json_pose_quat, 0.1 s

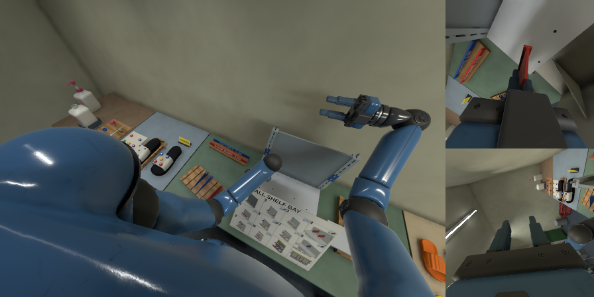R 651 -76 611, -7 100 -5, -5 -5 -100, 40. L 532 47 189, 18 15 -97, -85 -48 -23, 7. Base. Camera 97 35 926, 54 29 -79, 48 -88 0
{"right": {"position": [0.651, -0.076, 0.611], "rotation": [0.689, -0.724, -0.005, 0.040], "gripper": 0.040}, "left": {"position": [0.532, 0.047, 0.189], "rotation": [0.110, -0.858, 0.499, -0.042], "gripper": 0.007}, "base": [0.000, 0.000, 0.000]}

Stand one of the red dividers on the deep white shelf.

{"right": {"position": [0.651, -0.075, 0.611]}, "left": {"position": [0.536, 0.032, 0.189], "rotation": [0.126, -0.816, 0.562, -0.042], "gripper": 0.000}}
